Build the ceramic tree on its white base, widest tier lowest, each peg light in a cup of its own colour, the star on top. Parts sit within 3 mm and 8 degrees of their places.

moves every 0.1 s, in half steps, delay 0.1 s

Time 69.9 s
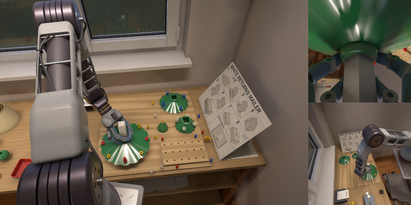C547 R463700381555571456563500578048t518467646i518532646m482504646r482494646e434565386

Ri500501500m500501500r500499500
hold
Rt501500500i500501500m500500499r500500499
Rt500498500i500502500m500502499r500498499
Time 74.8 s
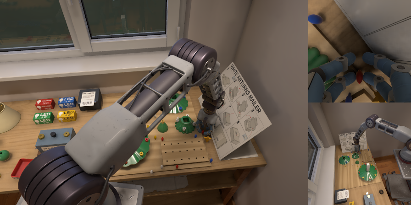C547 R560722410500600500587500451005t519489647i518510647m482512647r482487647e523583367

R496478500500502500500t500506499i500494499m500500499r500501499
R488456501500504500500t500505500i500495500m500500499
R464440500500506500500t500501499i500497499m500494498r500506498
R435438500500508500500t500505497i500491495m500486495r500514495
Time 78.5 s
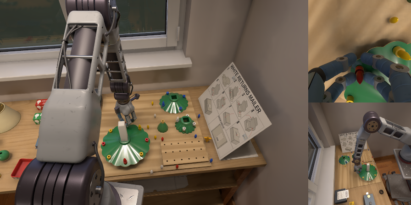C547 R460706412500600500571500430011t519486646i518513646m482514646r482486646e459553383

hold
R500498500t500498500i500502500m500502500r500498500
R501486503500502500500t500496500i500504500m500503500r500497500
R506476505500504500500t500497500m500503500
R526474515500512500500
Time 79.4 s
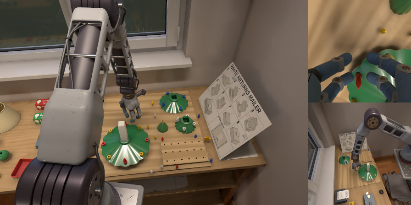C547 R470701417500600500557500418022t519481647i518519646m482519646r482481647e468551381

R578514502500536500500
R572526487500534500500
R562534480500532500500
R541534481501522498500
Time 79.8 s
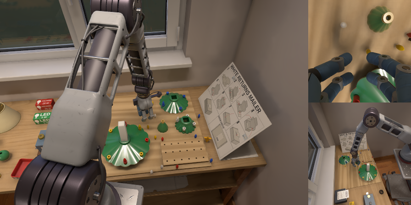C547 R486704417500600500535500406022t519481647i518519646m482519646r482481647e479555381

R522530489501514498500
R507518495
hold
hold
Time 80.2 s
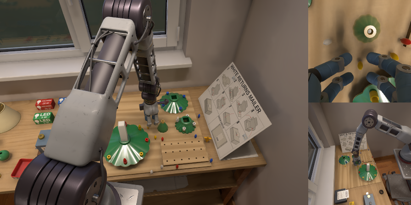C547 R490710415500600500526500404022t519481647i518519646m482519646r482481647e481558382

hold
R497520501
R497540501t500502500i500499500m500499500r500502500
R497550501t500505500i500495500m500495500r500505500
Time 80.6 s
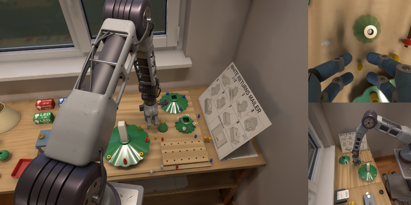C547 R490714415500600500527500404021t519482647i518519646m482519646r482482647e482562383

R498542499r500505500
R500528500t500505500i500495500m500495500r500505500
Rt500505500i500495500m500495500r500506500
Rt500505500i500495500m500495500r500505500
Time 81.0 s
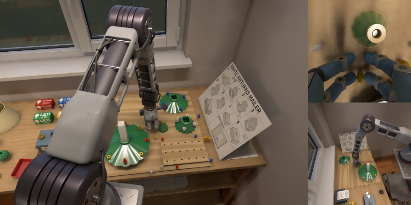C547 R490720415500600500527500404009t519488647i518513647m482514647r482487647e482567385

R499494497t500505500i500495500m500500499r500501500
R500472496500502500500t500505500i500495500m500500499r500500499
R499446488500506500500t500505500i500495500
R499428463500510500500t500501500i500497500r500503499
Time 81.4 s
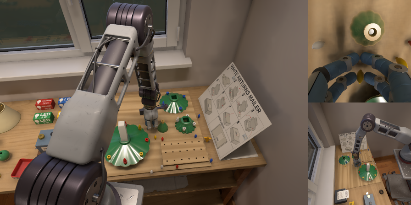C547 R490714414500600500525500403000t519494647i518508647m482514646r482487647e482562383

R496424433498514499500t500503498i500494497m500493498r500509497
R490436410500516500500
R483454397499516502500t500508496i500488494m500486495r500514494
R480470391497516501500t500502499i500497498m500495498r500505498
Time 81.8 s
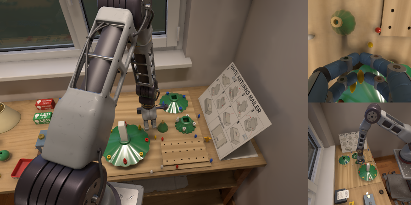C547 R487700394500600500513500401000t519494646i518506646m482513646r482490646e482546375

R480480391497516501500r500505498
R484492391500514500500
R490502396500514500500
R494512423497510501500
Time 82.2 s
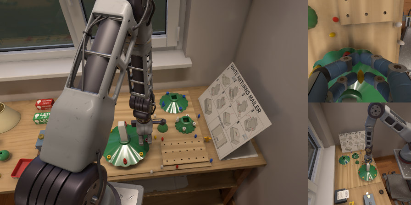C547 R484698374500600500504500400000t519494646i518507646m482514646r482489646e484541371

R499520454497506501500
R501516480
hold
R500500500500500500500
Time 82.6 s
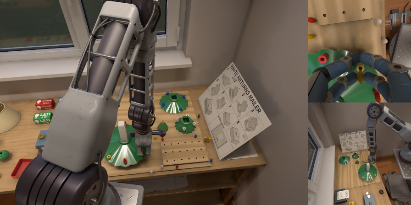C547 R484701368500600500501500400000t519494646i518507646m482514646r482489646e486543372

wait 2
R497504501
R497510501
R499516502
R500518500i500497499
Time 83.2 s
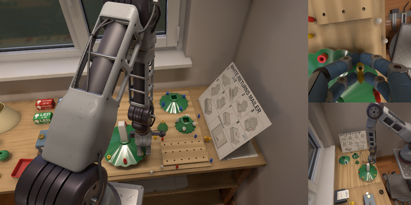C547 R484702368500600499501499400000t519494646i518507646m482514646r482489646e487545373

R500518500t500499500i500500499m500497499r500503499
R500516500t500494500i500505500m500500499r500499499
R500510500t500491500i500508501m500502500r500496500
Rr500495500
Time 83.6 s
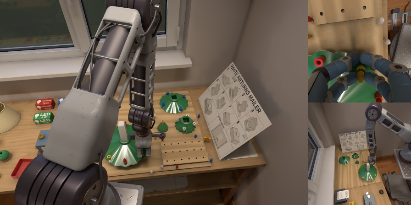C547 R484706368500600499501499400003t519490646i518509645m482514646r482488646e487549375

hold
Rr500498500
hold
hold
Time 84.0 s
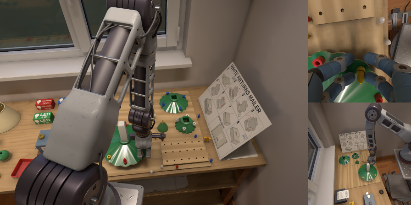C547 R484706368500600499501499400014t519485646i518515647m482515646r482484646e487549375

R506486501t500496500i500504500m500504500r500497500
R515474506500498500500
R538480522500492500500
R560498544500488500500
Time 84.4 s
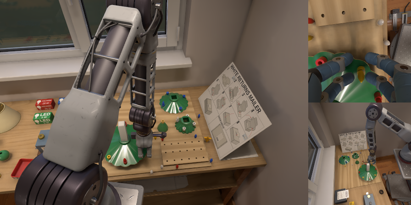C547 R486702369500600500502500400021t519481646i518518647m482518646r482482646e489545372

R571512568500486500500
R569518585500486500500
R565518592501486498500
R562516586503488499500
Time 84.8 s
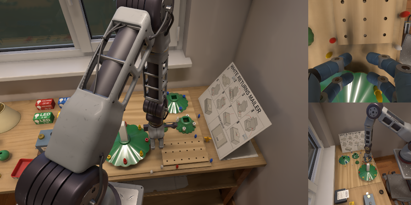C547 R500705384500600499512499401022t519481646i518519647m482519646r482481646e495549372

R545520561502490501500
R528522537500494500500
R512514515
R504504505
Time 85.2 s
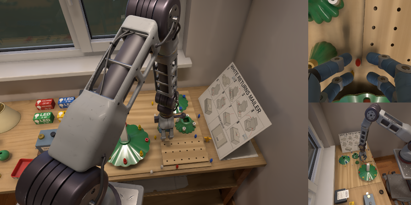C547 R509709395500600499518499402022t519481646i518519647m482519646r482481646e498555373

R500500500
hold
R500504500
R498520499
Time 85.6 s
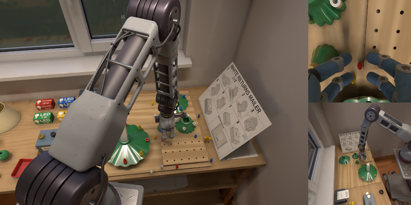C547 R509710395500600500518500402022t519481646i518519647m482519646r482481646e498555373

R498540499t500501500i500498500m500499500r500501500
R498548499t500504500i500495500m500496500r500505500
R500544500i500495500
R500528500t500504500i500495500m500496500r500505500
